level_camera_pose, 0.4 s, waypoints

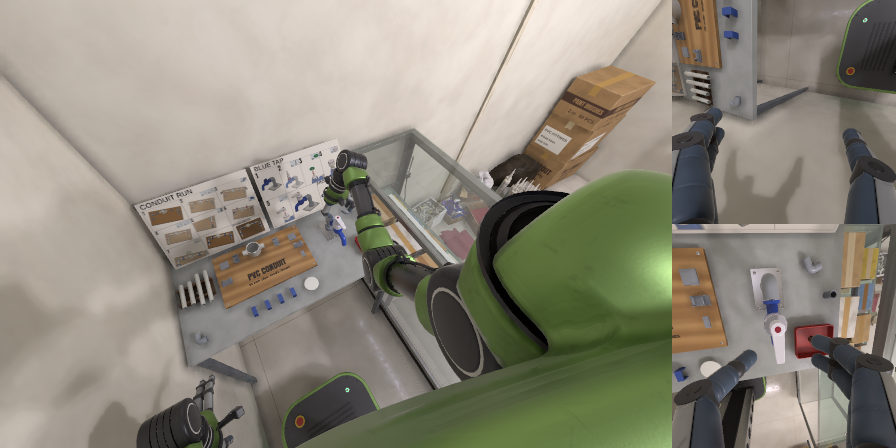R 14 753 615, 12 98 14, 86 -17 48, 59, tips 0 -39 145, 12 38 147, -12 38 147. L -295 789 2, -21 90 38, 43 43 -79, 126, tips 0 75 145, 12 -74 147, -12 -74 147. Camera 983, 0 80 59, 100 0 0
R503688404512598514586483548059t500500500i500500500m500500500 L426697251479590538543543421126t500500500i500500500m500500500

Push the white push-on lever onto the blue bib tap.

R505677399510597521586481547060t500499500i500501500 L426697250479590538543543421126
